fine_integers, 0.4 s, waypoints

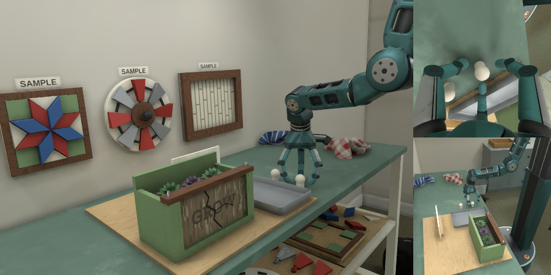R 407 -73 27, -11 26 -96, -38 88 28, 59, tips 0 -38 153, 32 19 153, -32 19 152. Base. Camera -13 751 361, 68 -70 -21, -72 -69 -7
40725,-7349,2730,6249,-29933,-4243,5881,0,-3845,15292,3220,1859,15256,-3246,1874,15243,0,0,0

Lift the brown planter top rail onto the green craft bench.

40740,-7354,2933,6250,-29933,-4242,6584,0,-4092,15285,3547,2097,15246,-3617,2080,15230,-22,0,-3
